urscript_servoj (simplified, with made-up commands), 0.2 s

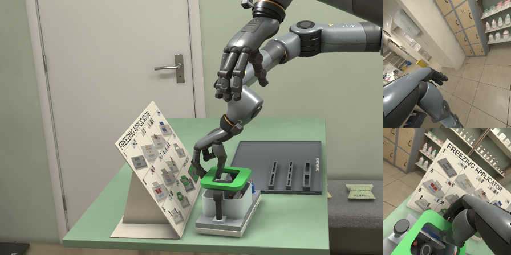R joints 88 34 -90 68 -119 65 -98, 679 -37 136, 1 1 -100, 94 -33 0, 24, tips 17 25 124, 25 65 125, 6 66 124, -13 42 57. L joints 101 82 -71 83 -106 97 -117, 602 337 462, 0 0 -100, -71 -70 0, 96, tips 17 13 122, 29 -106 123, 6 -107 125, -18 -107 121. Torso joints 759. Camera 682 1517 748, 2 -96 -29, -100 0 -7
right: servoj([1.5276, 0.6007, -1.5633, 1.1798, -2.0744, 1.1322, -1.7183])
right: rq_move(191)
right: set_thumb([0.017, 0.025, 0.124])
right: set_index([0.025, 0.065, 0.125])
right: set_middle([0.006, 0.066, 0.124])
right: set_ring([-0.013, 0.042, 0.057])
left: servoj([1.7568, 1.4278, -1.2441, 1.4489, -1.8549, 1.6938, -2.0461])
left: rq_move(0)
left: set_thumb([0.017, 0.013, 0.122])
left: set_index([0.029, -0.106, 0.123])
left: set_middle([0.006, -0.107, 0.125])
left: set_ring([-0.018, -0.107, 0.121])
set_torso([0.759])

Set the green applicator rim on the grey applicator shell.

right: servoj([1.5225, 0.6061, -1.5733, 1.2010, -2.1019, 1.1155, -1.6911])
right: rq_move(230)
right: set_thumb([0.020, 0.050, 0.115])
right: set_index([0.024, 0.052, 0.121])
right: set_middle([0.006, 0.053, 0.120])
right: set_ring([-0.013, 0.041, 0.057])
left: servoj([1.7566, 1.4288, -1.2440, 1.4498, -1.8546, 1.6936, -2.0460])
